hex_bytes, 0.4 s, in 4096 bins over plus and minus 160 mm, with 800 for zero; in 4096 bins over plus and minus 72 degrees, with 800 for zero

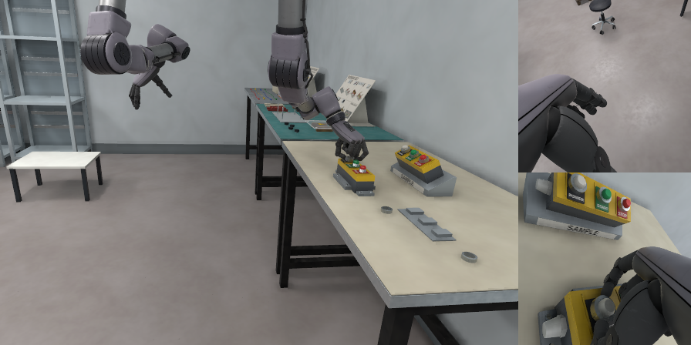R 322 351 1134, -1 100 0, 81 1 -58, 16, tips 15 25 108, 23 67 110, 5 45 62, -12 43 56, -28 40 50. L -375 188 1274, 23 92 33, 95 -28 13, 96, tips 15 12 123, 26 -105 124, 5 -106 125, -16 -106 122, -40 -102 103. Base. Camera 1211, 1 34 94, 100 -4 0

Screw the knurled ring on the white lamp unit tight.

81982E7FE7FE7F4263C847F47C27F8801826800800800800800800800800800800800800800800800800000800800800800800800800800800800800800800800800800800800
